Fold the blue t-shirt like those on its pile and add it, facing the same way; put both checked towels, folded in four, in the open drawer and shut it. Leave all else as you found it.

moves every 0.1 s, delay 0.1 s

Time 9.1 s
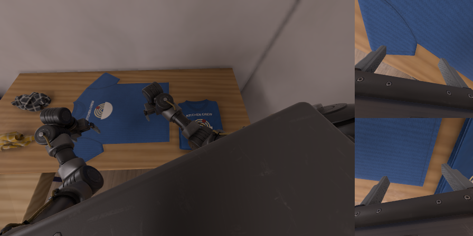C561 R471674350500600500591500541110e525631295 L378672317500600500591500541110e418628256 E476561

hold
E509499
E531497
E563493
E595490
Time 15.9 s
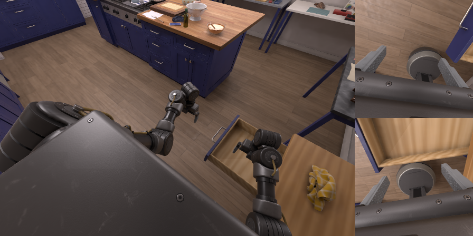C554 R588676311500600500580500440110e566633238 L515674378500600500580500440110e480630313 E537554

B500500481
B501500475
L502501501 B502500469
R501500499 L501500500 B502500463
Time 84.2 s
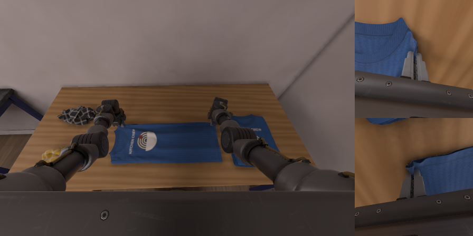C556 R558702373500600501502501400003e555615303 L406702370500600501498499600004e419618299 E500556

hold
hold
hold
hold
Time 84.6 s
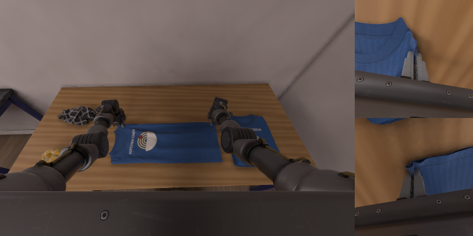C556 R558702373500600501502501400003e555615303 L405702370500600500498500600004e419618299 E500556

hold
hold
R500500500
hold
hold
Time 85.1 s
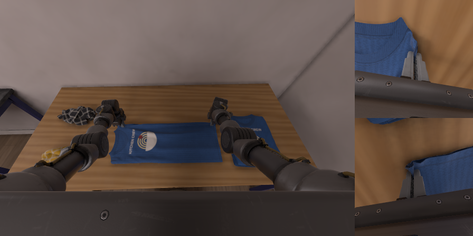C556 R558702373500600500502501400003e555615303 L405702370500600500498500600004e419618298 E500556

R500500500499500500527 L500500500499500500526
hold
L500500500500500500500
L500500500
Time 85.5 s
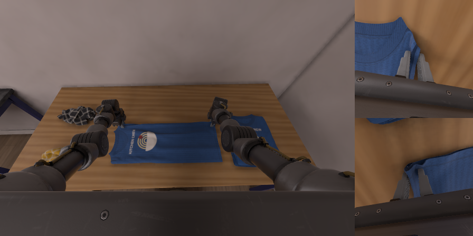C556 R558702373500600500502500400030e555614303 L405702370500600500498500600030e418618299 E500556

hold
L500499500
hold
hold
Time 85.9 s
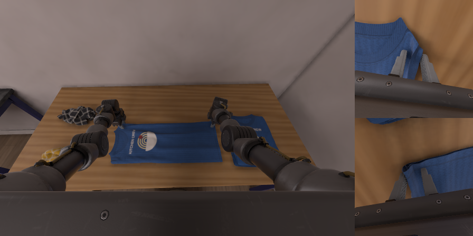C556 R558702373500600500502500400030e555614304 L405702370500600500498500600030e419618299 E500556

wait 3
R499500500
R499500501 L501500501
hold
hold
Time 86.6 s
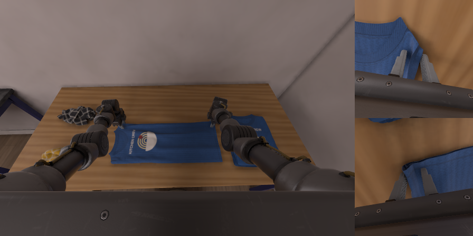C556 R558702373500600500502500400030e555614304 L406702370500600500498500600030e419617299 E500556

hold
R500498499500500500503 L500498500500500500503
R500489501 L499489501
R500481503500500500506 L500480503500500500506
R500479503 L500479503
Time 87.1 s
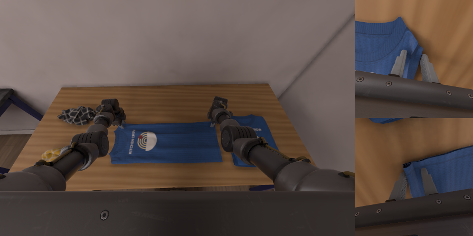C556 R558698374500600500502500400036e554615303 L406697371500600500498500600036e419619298 E500556

R500482501500499500504 L500482501500501500505
R500485501502494499500 L501485499501506501500
R499487500503489498505 L502487498503511502504
R497489498503487498500 L504489496503513502500
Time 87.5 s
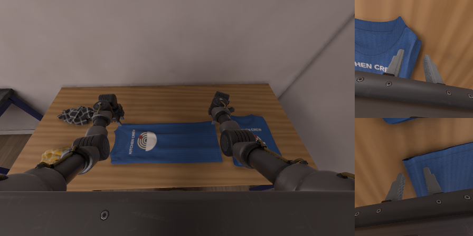C556 R558691374501600502508502400045e554619299 L406691371499600501504499600045e419622294 E500556

R496489497504487499505 L505489494503513502505
R495490496504487499500 L507490492503513503500
R493491496504487499504 L509491489503513503505
R492492495503487499500 L512492487503513502500
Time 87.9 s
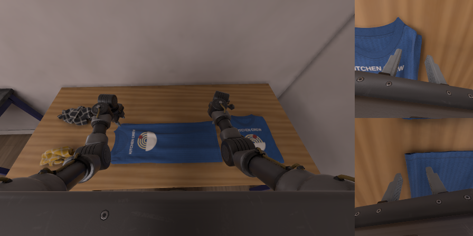C556 R555686373502600509530508405054e555624292 L409686367495600508527494596055e421628286 E500556

R491493493503487498505 L513493485503513502504
R490494491504487498500 L513494483503513502500
R489495491504487499505 L515495481503513502505
R487496490503487499500 L517497478503513502500
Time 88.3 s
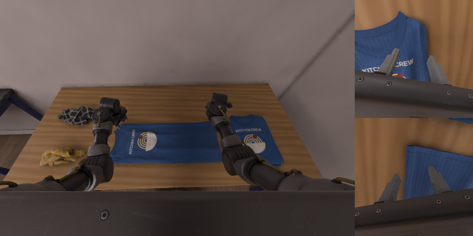C556 R551684370502599514547511412064e556629285 L414683361495599513543491590064e425634276 E500556

R487498489503488499500 L516498479503512502500
R492499493502492499500 L511500487502508501500
R498500498 L504500495
hold
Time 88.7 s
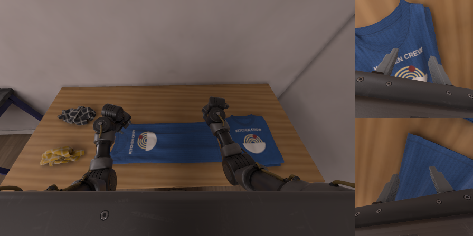C556 R547683367502598518559513421064e557632281 L420683354494598518556489582064e427637269 E500556

hold
hold
hold
B500500504
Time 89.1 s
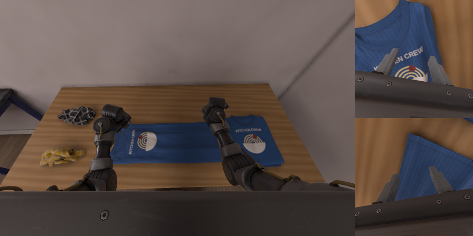C556 R547683366502598517559513420064e557631281 L420683354495598517556489582064e427637268 E500556

L500500500 B500500517
R499500501 B500500536
L497501500 B500500551
R497499500500500500500 B500500559
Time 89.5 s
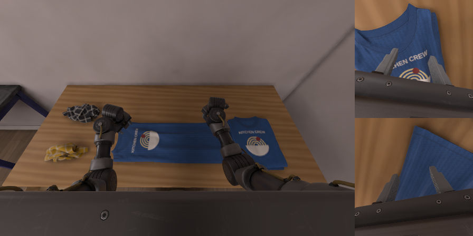C556 R547683367501598517559513420064e556631281 L419683354494598517556489582064e426637268 E500556

L498500499 B500500559
B500500555
B500500542
B500500525
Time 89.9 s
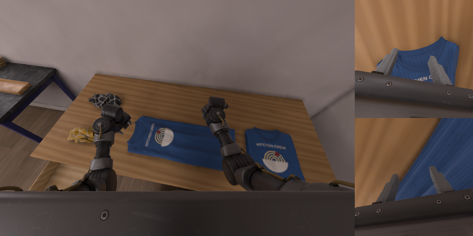C556 R547683367501598517559513420064e556631282 L419683354495598517556489582064e427637268 E500556

hold
R502500500 L502500501
hold
hold
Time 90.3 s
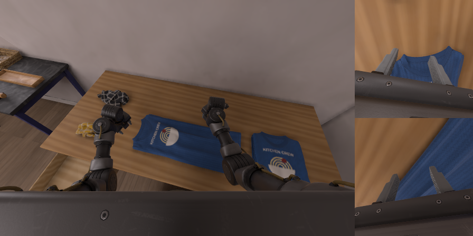C556 R547683367501598517559513420064e556631281 L420683354495598517556489582064e427637269 E500556

hold
hold
R495500498500496499500 L519500495500507500500
R491500496500491499500 L538500490500514501500
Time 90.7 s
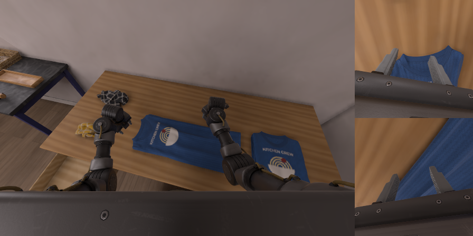C556 R546683366502598517561513422064e557632281 L423683353495598517559489580064e429637268 E500556

R489501495500489499500 L545501487500517502500
R489501496499490499500 L544501486500517501500
R488502497499490499500 L542502486499517501500
R487502498500490499500 L541503487500517501500
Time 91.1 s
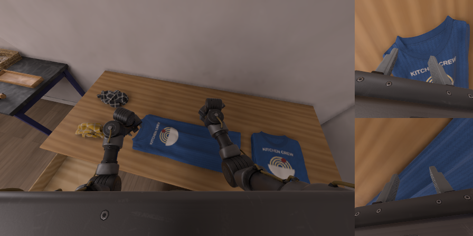C556 R541683365500599517573511432064e555632280 L442683348497598518578491562064e433639263 E500556

R487503498500489499500 L541504485500517500500
R488503499500490499500 L541503484500517500500
R489504499500490499500 L541503484499517501500
R489504500499490499500 L541504484499517501500
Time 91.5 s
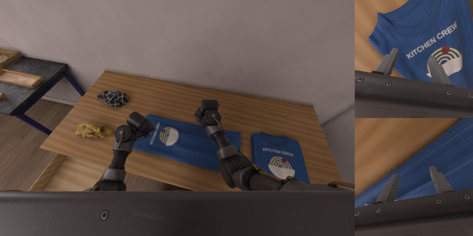C556 R536685364500599517582510443064e553632280 L458685342501598518590491542064e438640259 E500556

R488504501499489498500 L540505485500517501500
R487504502500490498500 L539505484500517501500
R487505502500491498500 L539506483500516501500
R488507502500493498500 L539507482500514501500
